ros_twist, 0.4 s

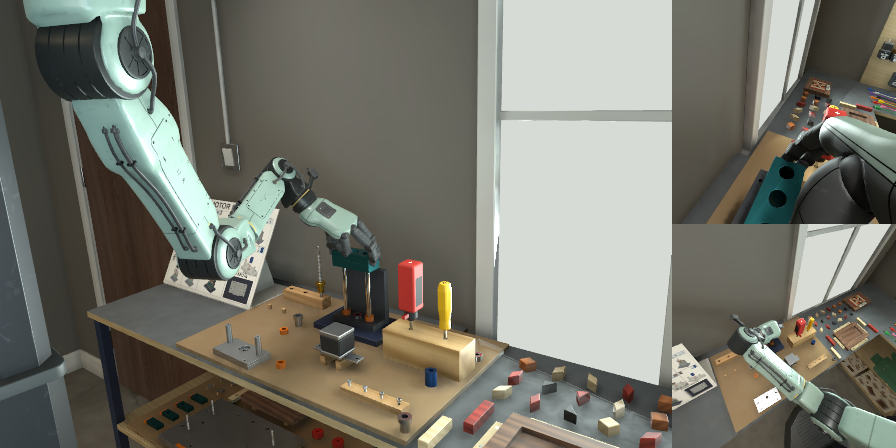R 691 161 215, 41 4 -91, 13 -99 1, 107, tips 19 -7 149, 30 119 150, 8 119 150, -14 52 68. Base. Camera -233 -786 641, 66 71 -26, 72 -69 -6

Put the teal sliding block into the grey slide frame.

twist: {linear: {x: -0.001, y: 0.001, z: -0.085}, angular: {x: 0.00, y: 0.00, z: 0.00}}
gripper: {position: 0.092}
thumb: {thumb_x: 0.000, thumb_y: 0.000, thumb_z: 0.000}
index: {index_x: 0.000, index_y: 0.000, index_z: 0.000}
middle: {middle_x: 0.000, middle_y: 0.000, middle_z: 0.000}
ring: {ring_x: 0.000, ring_y: 0.000, ring_z: 0.000}
cmd_vel: {linear: {x: 0.000, y: 0.000}, angular: {z: 0.000}}
